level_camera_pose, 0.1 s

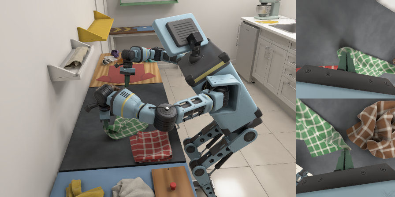R -177 687 1526, -10 96 -27, -71 12 69, 2. L -247 695 1049, -10 97 21, -10 -22 97, 2. Base. Camera 1600, -2 46 89, 100 4 0
R456672631490596473429512569002 L438674512490597521490478597002 B500500500

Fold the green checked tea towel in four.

R456672631490596473429512569000 L436680515490598519488479597000
